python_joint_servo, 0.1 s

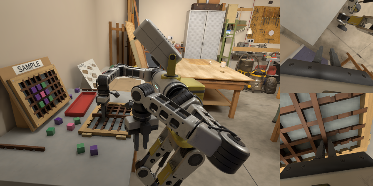R joints 90 40 -90 113 91 -83 -94, 400 -103 42, 2 12 -99, 22 97 12, 11. L joints 145 94 -120 139 -72 109 -29, 249 329 131, 0 -1 -100, -98 -22 0, 23. Torso joints 355. Base. Camera 349 851 536, -16 -92 -35, -99 16 3
right.servo_j([1.566, 0.692, -1.564, 1.965, 1.581, -1.457, -1.645])
right.gripper.move(0.011)
left.servo_j([2.530, 1.640, -2.088, 2.418, -1.262, 1.899, -0.500])
left.gripper.move(0.023)
torso.move(0.355)
base.move(0.000, 0.000, 0.000)

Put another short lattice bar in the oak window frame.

right.servo_j([1.558, 0.695, -1.568, 1.965, 1.572, -1.450, -1.647])
right.gripper.move(0.000)
